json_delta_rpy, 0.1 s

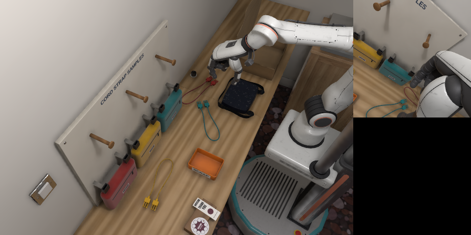R 454 202 460, -7 -2 -100, 99 11 -7, 42, tips 22 21 177, 22 106 178, 9 62 106, -14 57 94, -30 55 85. Camera 114 1022 1368, 34 -48 -81, -82 -57 0

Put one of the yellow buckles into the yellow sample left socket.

{"arm": {"position": {"x": 3.2, "y": 21.9, "z": -16.0}, "rotation": {"roll": -0.1, "pitch": 0.3, "yaw": 0.8}, "grip": 0.21, "thumb": {"thumb_x": 0.0, "thumb_y": 3.0, "thumb_z": 0.0}, "index": {"index_x": -0.9, "index_y": -1.8, "index_z": 0.0}}}
